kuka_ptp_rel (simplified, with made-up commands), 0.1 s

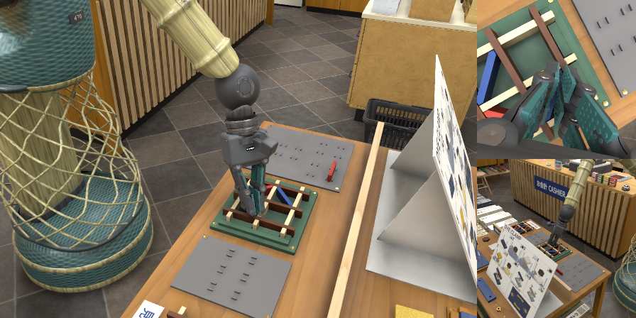R joints 126 16 8 90 -63 -32 89, 880 -367 40, 26 -27 -93, -73 -69 0, 7. Torso joints 599. Camera 1062 -937 575, -28 76 -58, 93 36 2

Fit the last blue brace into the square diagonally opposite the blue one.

PTP_REL {A1 -0.01, A2 0.15, A3 0.10, A4 -0.02, A5 0.07, A6 -0.04, A7 -0.17}
GRIP(0.1)
